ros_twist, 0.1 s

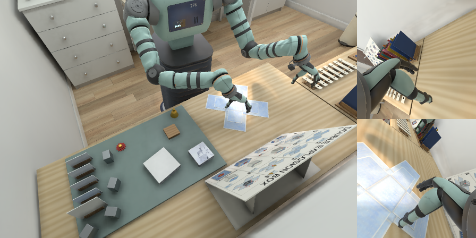R 531 92 41, 0 0 -100, 55 83 0, 81, tips 13 -10 103, 18 89 104, 3 89 105. L 552 416 101, 1 1 -100, -62 -78 -2, 70, tips 13 2 105, 18 -81 106, 4 -81 105. Base. Camera 992 -318 740, -58 15 -80, 33 94 -7

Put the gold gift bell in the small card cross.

right_twist: {linear: {x: 0.000, y: 0.000, z: 0.162}, angular: {x: 0.00, y: 0.00, z: 0.00}}
right_gripper: {position: 0.081}
right_thumb: {thumb_x: 0.000, thumb_y: 0.000, thumb_z: 0.000}
right_index: {index_x: 0.000, index_y: 0.000, index_z: 0.000}
right_middle: {middle_x: 0.000, middle_y: 0.000, middle_z: 0.000}
left_twist: {linear: {x: 0.000, y: 0.000, z: 0.000}, angular: {x: 0.00, y: 0.00, z: 0.00}}
left_gripper: {position: 0.070}
left_thumb: {thumb_x: 0.000, thumb_y: 0.000, thumb_z: 0.000}
left_index: {index_x: 0.000, index_y: 0.000, index_z: 0.000}
left_middle: {middle_x: 0.000, middle_y: 0.000, middle_z: 0.000}
cmd_vel: {linear: {x: 0.000, y: 0.000}, angular: {z: 0.00}}
